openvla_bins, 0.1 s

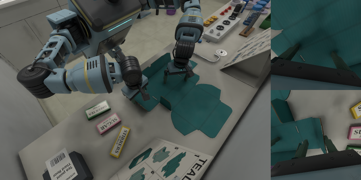R 13 35 627, 14 51 85, -70 66 -28, 53. L 228 -56 742, 5 59 81, -99 11 -2, 109. Base. Camera 595, -5 -58 -81

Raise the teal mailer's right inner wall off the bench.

128 128 128 128 129 127 67 128 128 128 128 128 128 255 128 128 128
